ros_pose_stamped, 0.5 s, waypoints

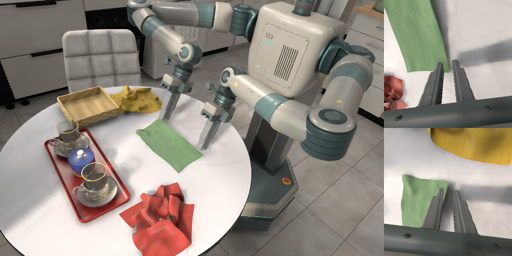R 518 -194 762, 40 0 -92, -92 0 -40, 18. L 518 16 762, 39 0 -92, -92 0 -39, 18. Camera 1058 428 1409, -58 -50 -64, -72 69 11
right_pose: {position: {x: 0.5182, y: -0.1941, z: 0.7623}, orientation: {x: -0.691, y: 0.693, z: -0.146, w: 0.145}}
right_gripper: {position: 0.0179}
left_pose: {position: {x: 0.5180, y: 0.0164, z: 0.7617}, orientation: {x: -0.692, y: 0.694, z: -0.141, w: 0.142}}
left_gripper: {position: 0.0180}

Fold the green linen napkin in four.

right_pose: {position: {x: 0.4984, y: -0.1946, z: 0.7803}, orientation: {x: -0.700, y: 0.702, z: -0.093, w: 0.091}}
left_pose: {position: {x: 0.4982, y: 0.0159, z: 0.7817}, orientation: {x: -0.700, y: 0.702, z: -0.090, w: 0.091}}
